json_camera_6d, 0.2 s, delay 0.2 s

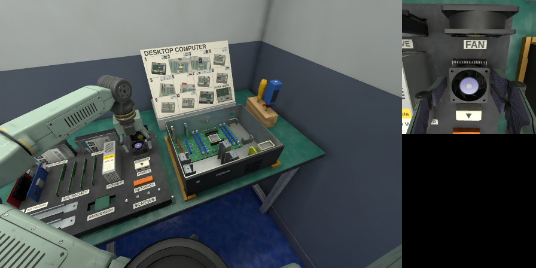R -250 46 633, 0 72 69, 93 -26 27, 72. Base. Camera 512, 0 -72 -69
{"arm": {"position": [-0.250, 0.046, 0.633], "rotation": [-0.371, -0.644, 0.669, 0.928, -0.256, 0.269], "gripper": 0.072}, "base": [0.000, 0.000, 0.000]}

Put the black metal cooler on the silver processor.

{"arm": {"position": [-0.250, 0.051, 0.638], "rotation": [-0.371, -0.645, 0.668, 0.929, -0.256, 0.268], "gripper": 0.072}, "base": [0.000, 0.000, 0.000]}
